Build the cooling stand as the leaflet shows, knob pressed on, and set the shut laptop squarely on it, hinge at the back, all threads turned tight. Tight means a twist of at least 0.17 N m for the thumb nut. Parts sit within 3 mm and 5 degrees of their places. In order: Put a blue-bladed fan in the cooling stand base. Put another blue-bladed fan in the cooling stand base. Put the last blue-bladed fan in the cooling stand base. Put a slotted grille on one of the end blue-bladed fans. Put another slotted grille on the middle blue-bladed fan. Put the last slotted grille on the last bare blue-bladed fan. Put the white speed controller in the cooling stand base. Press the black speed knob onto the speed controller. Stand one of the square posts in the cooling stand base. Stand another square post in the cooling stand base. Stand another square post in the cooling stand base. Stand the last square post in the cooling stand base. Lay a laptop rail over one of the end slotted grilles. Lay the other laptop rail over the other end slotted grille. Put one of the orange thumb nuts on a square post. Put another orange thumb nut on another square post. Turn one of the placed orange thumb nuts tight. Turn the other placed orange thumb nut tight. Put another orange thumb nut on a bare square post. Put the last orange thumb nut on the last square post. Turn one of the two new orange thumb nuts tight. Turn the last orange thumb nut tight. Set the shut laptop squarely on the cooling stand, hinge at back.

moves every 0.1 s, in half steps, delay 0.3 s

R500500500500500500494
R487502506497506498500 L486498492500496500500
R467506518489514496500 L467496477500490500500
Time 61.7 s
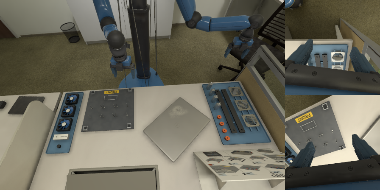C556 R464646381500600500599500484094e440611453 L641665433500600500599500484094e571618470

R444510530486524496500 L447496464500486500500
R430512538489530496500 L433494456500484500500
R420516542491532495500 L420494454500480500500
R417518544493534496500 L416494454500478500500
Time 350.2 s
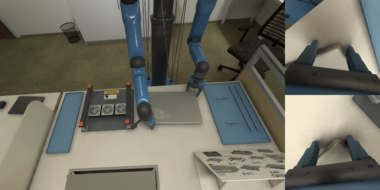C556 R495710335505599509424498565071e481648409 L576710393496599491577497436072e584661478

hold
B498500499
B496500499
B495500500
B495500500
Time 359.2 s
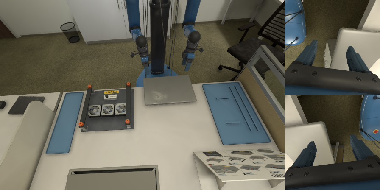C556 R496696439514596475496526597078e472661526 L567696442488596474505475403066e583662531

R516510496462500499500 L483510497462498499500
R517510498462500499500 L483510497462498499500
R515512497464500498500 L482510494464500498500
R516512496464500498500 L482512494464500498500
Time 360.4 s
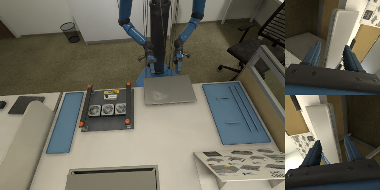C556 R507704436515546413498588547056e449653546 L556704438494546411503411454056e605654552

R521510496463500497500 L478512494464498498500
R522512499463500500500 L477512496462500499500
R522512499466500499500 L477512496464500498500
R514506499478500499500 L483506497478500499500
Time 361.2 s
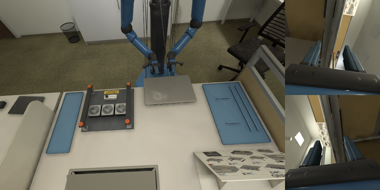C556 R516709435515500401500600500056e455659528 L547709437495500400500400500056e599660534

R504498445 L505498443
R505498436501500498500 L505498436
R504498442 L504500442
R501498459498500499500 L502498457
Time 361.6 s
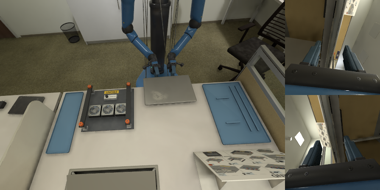C556 R516709431515500401500600500056e457659528 L547709432495500400500400500056e597660534

R500498477497500501500 L501498478497500501500
R501498491 L501498491
hold
hold
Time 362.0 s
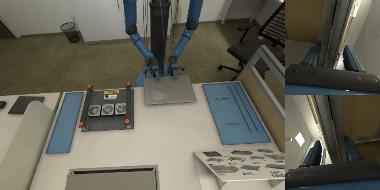C556 R517709420515499401501600499056e464661526 L548709421495500400500400500056e590661531

hold
R500500500500500500460 L500500500500500500460
R500500500500500500460 L500500500500500500460
R500500500500500500460 L500500500500500500460
R500500500500500500460
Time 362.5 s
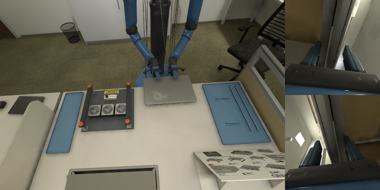C556 R517709419515499401500600499056e465661525 L548709421495499400500400501056e589661530

R500500500500500500467 L500498500500500500460
L500498500500500500461
hold
hold
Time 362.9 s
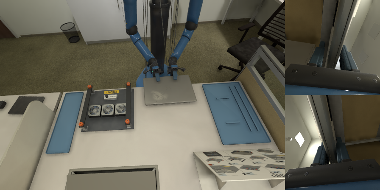C556 R517709419515499401500600499022e465661525 L548709421495499400500400501031e589661530

R500492500498500499500 L500494500
R500486500 L499486502497500501500
R500474500496500500500 L499476502496500500500
R500462500491500499500 L499462502491500499500
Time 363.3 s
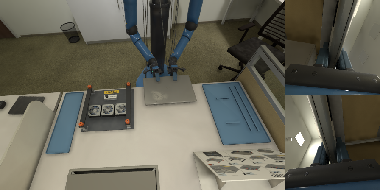C556 R517709419515499401500600499022e465661525 L548709420495499400500400501022e589661530

R499446502 L501446503
R501434503 L501434503
R501424503 L501422503491500499500
R501416503 L501416503
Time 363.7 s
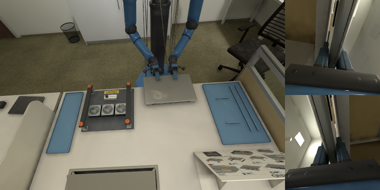C556 R517704419516499401500600499022e464661527 L548704420496500400500400500022e591661532

R499422502 L501424503
R499436502 L501438503
R499456502 L501456503
R499476502 L501476503
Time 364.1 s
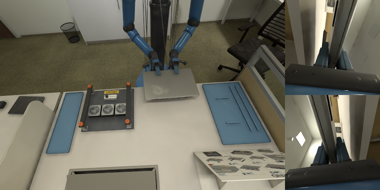C556 R517689419516499401500600499022e459659532 L548689420495499400500400501023e595660538

hold
hold
hold
B500496500
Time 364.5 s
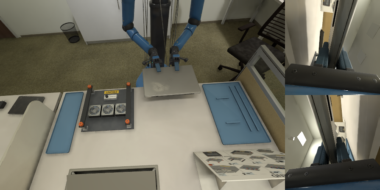C556 R517683419516499401500600499022e457658534 L548683420495499400500400501022e597659540

B500490500
B500483500
B500476500
B500469500
R496492502 B500463500
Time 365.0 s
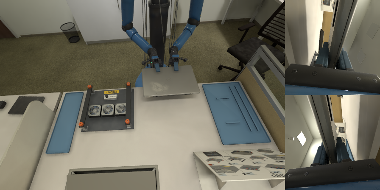C556 R514683419516499401500600499022e455658534 L546683420495499400500400501022e595659540

B500458501
B500453501
B500449500
B500446500
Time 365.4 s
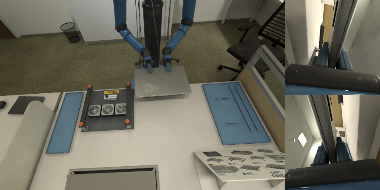C556 R499683418516499401500600499022e442658534 L531683419495499400500400501023e582659539

B500444501
B501443501
B501442500
B500442500
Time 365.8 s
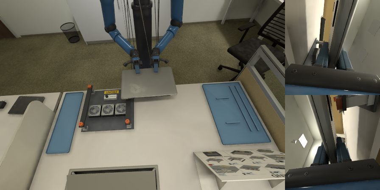C556 R476683417516499401500600499022e420659532 L508683418495499400500400501023e559659538

B500444501
B500446501
B500448500
B500452500
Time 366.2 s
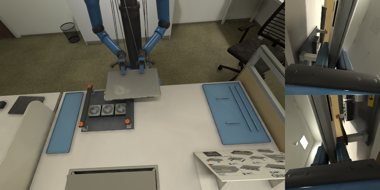C556 R451683415516499401500600499022e394659531 L482683416496499400500400501023e533659537

L501492503 B501457501
B500462501
B500468500
B500475500
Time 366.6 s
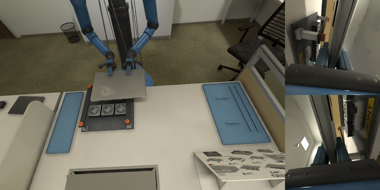C556 R428683414516499401500600499022e371659529 L459683415496499400500400501023e510659535

B500481500
B500488500
B500495500
hold
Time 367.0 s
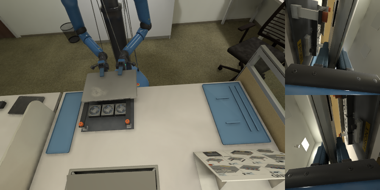C556 R415683413516499401500600499022e356658528 L446683414496499400500400501023e496659534

hold
R502494489498500499500 L502494489498500499500
R498494471 L498494471
R495492453493502500500 L496492451493502500500
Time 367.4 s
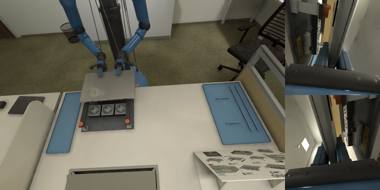C556 R413683413516499401500600499022e353658528 L444683414496499400500400501023e492659534

R496492440 L497494438
R498494436494502499500 L500494433
R499494437494504499500 L499494435494500499500
R499494437 L499492435
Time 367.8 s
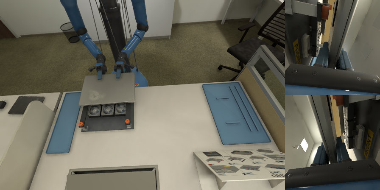C556 R413683405516500401499600500022e357660526 L444683406495500400500400500023e488660531

R497492441 L499492437493500500500
R496492451 L497492450
R498492467 L499492465
R499490486 L500490484
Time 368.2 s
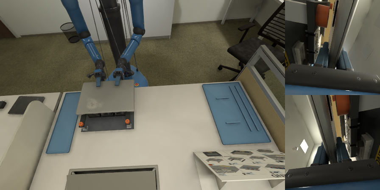C556 R413684390515500401500600500022e366662517 L444684391493500400500400500022e481662521

R500488500
R499488506494502499500
hold
R500490504 L501490503
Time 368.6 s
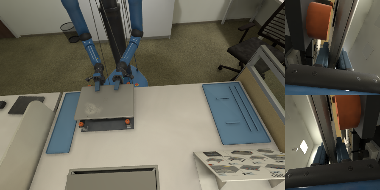C556 R412684382515500401499600500022e369662510 L444685383493500400500400500022e477662514

R498496503494504499500 L499496502494500499500
R497502505 L498502503
R497504505 L498504503
R500504504 L500504504
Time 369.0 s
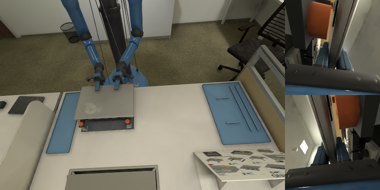C556 R412685383515500401500600499022e369662510 L444685384492500400500400500022e477662514

R500500504 L500500504
R501498503497502501500 L500498504496498500500
R501498503500502500500 L501498503500498500500
R501496503500502500500 L498496503500498500500
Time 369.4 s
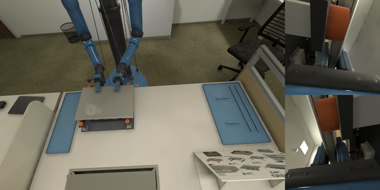C556 R412688383514499401500600499022e370662509 L443688384492500400500400500022e477662513

R500498504502500501500 L498498503502498501500
R500500504504500500500 L498500503503500499500
L500502504
L500502504502500501500
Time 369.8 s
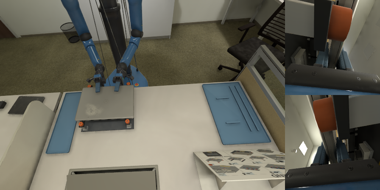C556 R412688383514501401500600501022e370662509 L443688384492501400500400499022e477662513

hold
hold
R501504503502500501524 L499504502502500501524
hold
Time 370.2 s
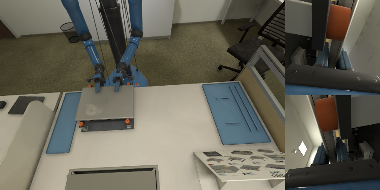C556 R412688383514502401500600502022e370662509 L443688384492502400500400498022e477662513

hold
hold
hold
L501502503
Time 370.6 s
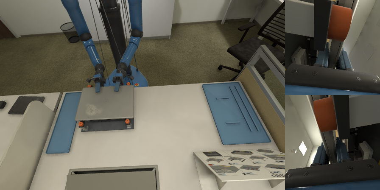C556 R412688383514502401500600502022e370662509 L443688384492502400500400498022e477662513

R499504506 L500504507
R498502524 L499502525
R497502549 L500500548
R497502572 L498500571
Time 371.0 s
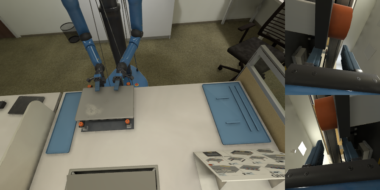C556 R412688384514503401500600502046e370662509 L443689384492502400501400498046e477662513

R497498586 L497498586
R497498589 L496498590
R497498586 L497498586
R497500577 L497498577
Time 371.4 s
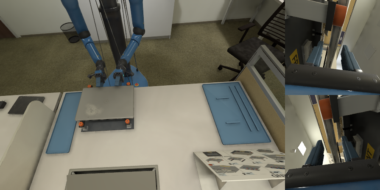C556 R412689396514503401499600503046e365662517 L443689396492503400501400497046e481662521

R498500563 L498500563
R500498537 L500500537
hold
R500500500
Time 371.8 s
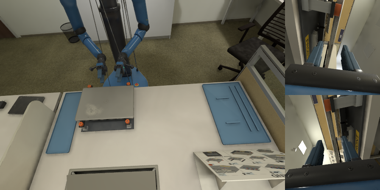C556 R411689414514503401500600503046e354659527 L442689415492503400501400497046e490660533

hold
hold
hold
hold
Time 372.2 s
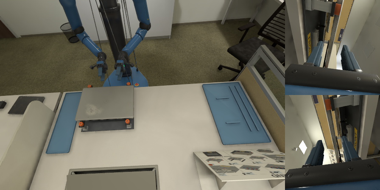C556 R410689417514503401500600503046e351658529 L442689418492503400501400497046e494659534

hold
hold
hold
hold
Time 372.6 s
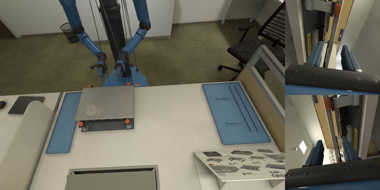C556 R410689417514503401500600503046e351658529 L442689418492503400501400497046e493659534

hold
hold
hold
hold
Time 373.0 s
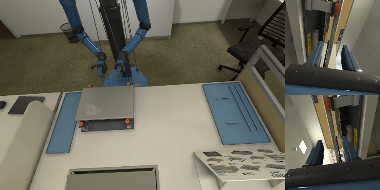C556 R411689417514503401500600503046e351658529 L442689418492503400501400497046e493659534

hold
hold
hold
hold
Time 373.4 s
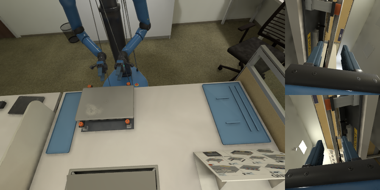C556 R411689417514503401500600503046e351658529 L442689418492503400501400497046e493659534

done
